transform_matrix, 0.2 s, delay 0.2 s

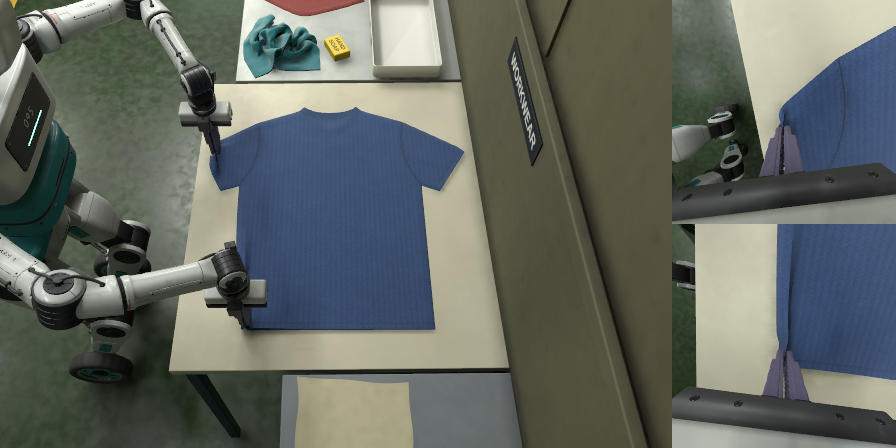R 581 -305 23, 0 0 -100, 100 0 0, 4. L 458 202 26, 0 0 -100, 100 1 0, 3. Base. Camera 794 -829 1310, 0 52 -85, 100 0 0
right matrix: -0.004 1.000 -0.004 0.581 1.000 0.004 -0.001 -0.305 -0.001 -0.004 -1.000 0.023; gripper: 0.004
left matrix: -0.006 1.000 0.002 0.458 1.000 0.006 -0.003 0.202 -0.003 0.002 -1.000 0.026; gripper: 0.003
base: 0.000 0.000 0.000

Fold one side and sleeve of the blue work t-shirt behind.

right matrix: -0.003 1.000 -0.006 0.568 1.000 0.003 -0.001 -0.307 -0.001 -0.006 -1.000 0.027; gripper: 0.000
left matrix: -0.006 1.000 0.000 0.445 1.000 0.006 -0.002 0.200 -0.002 0.000 -1.000 0.033; gripper: 0.000
